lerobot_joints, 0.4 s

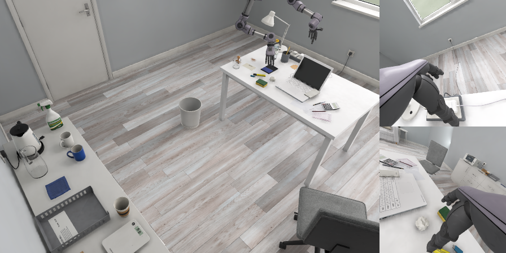R joints -22 11 102 -29 -67 95, 327 -428 915, 20 1 -98, 21 -98 3, 96, tips 15 -10 124, 26 103 125, 5 104 125, -16 104 122, -39 100 104. L joints 55 -22 20 135 83 -65, 609 20 980, 11 -10 -99, -7 -99 9, 96, tips 15 12 123, 26 -105 124, 5 -106 125, -16 -106 122, -40 -102 103. Torso joints 646. Base. Camera 682 -2888 2336, -32 65 -69, 90 44 0
{"right_j1.pos": -21.6, "right_j2.pos": 11.3, "right_j3.pos": 101.9, "right_j4.pos": -29.2, "right_j5.pos": -67.0, "right_j6.pos": 95.4, "right_grip.pos": 100, "right_thumb_x.pos": 15.2, "right_thumb_y.pos": -9.8, "right_thumb_z.pos": 123.7, "right_index_x.pos": 25.7, "right_index_y.pos": 102.9, "right_index_z.pos": 125.2, "right_middle_x.pos": 5.0, "right_middle_y.pos": 104.3, "right_middle_z.pos": 125.3, "right_ring_x.pos": -15.9, "right_ring_y.pos": 103.8, "right_ring_z.pos": 121.8, "right_little_x.pos": -39.4, "right_little_y.pos": 100.4, "right_little_z.pos": 104.1, "left_j1.pos": 54.9, "left_j2.pos": -21.9, "left_j3.pos": 20.4, "left_j4.pos": 134.9, "left_j5.pos": 83.4, "left_j6.pos": -65.1, "left_grip.pos": 100, "left_thumb_x.pos": 15.0, "left_thumb_y.pos": 12.0, "left_thumb_z.pos": 123.1, "left_index_x.pos": 25.9, "left_index_y.pos": -105.4, "left_index_z.pos": 124.4, "left_middle_x.pos": 5.0, "left_middle_y.pos": -106.2, "left_middle_z.pos": 125.3, "left_ring_x.pos": -16.1, "left_ring_y.pos": -106.4, "left_ring_z.pos": 121.7, "left_little_x.pos": -39.7, "left_little_y.pos": -102.0, "left_little_z.pos": 103.2, "t1.pos": 645.7, "forward.pos": 0.0, "left.pos": 0.0, "turn_left.pos": 0.0}

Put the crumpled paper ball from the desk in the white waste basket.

{"right_j1.pos": -19.8, "right_j2.pos": 11.7, "right_j3.pos": 86.3, "right_j4.pos": -37.4, "right_j5.pos": -52.4, "right_j6.pos": 112.0, "right_grip.pos": 90, "right_thumb_x.pos": 15.2, "right_thumb_y.pos": -3.5, "right_thumb_z.pos": 125.2, "right_index_x.pos": 25.3, "right_index_y.pos": 98.6, "right_index_z.pos": 125.5, "right_middle_x.pos": 5.0, "right_middle_y.pos": 100.0, "right_middle_z.pos": 125.3, "right_ring_x.pos": -15.7, "right_ring_y.pos": 96.9, "right_ring_z.pos": 121.8, "right_little_x.pos": -38.1, "right_little_y.pos": 95.3, "right_little_z.pos": 106.7, "left_j1.pos": 55.6, "left_j2.pos": -21.8, "left_j3.pos": 19.1, "left_j4.pos": 135.1, "left_j5.pos": 83.0, "left_j6.pos": -64.6, "left_grip.pos": 100, "left_thumb_x.pos": 15.0, "left_thumb_y.pos": 11.9, "left_thumb_z.pos": 123.1, "left_index_x.pos": 25.9, "left_index_y.pos": -105.4, "left_index_z.pos": 124.4, "left_middle_x.pos": 5.0, "left_middle_y.pos": -106.2, "left_middle_z.pos": 125.3, "left_ring_x.pos": -16.1, "left_ring_y.pos": -106.4, "left_ring_z.pos": 121.6, "left_little_x.pos": -39.7, "left_little_y.pos": -102.0, "left_little_z.pos": 103.2, "t1.pos": 645.7, "forward.pos": 0.0, "left.pos": -0.2, "turn_left.pos": 0.0}
